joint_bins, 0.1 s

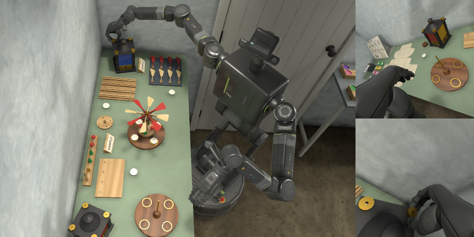R joints 86 109 -104 57 106 -40 -9, 166 -856 179, -1 0 -100, 68 -73 -1, 17, tips 14 31 124, 24 64 125, 6 63 124, -10 40 65, -21 39 59. L joints 55 39 -37 116 43 -102 45, 483 203 287, 0 0 -100, -100 0 0, 96, tips 15 12 123, 21 -106 124, 4 -106 125, -13 -107 122, -28 -104 102. Torso joints 363. Base. Camera 995 432 1521, -45 -37 -81, -74 67 10

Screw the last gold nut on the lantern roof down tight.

113 128 136 137 100 127 181 3 128 127 129 128 128 128 128 128 128 128 128 127 128 128 128 128 128 128 128 128 128 128 255 128 128 128 128 128 128 128 128 128 128 128 128 128 128 128 128 128 128 128
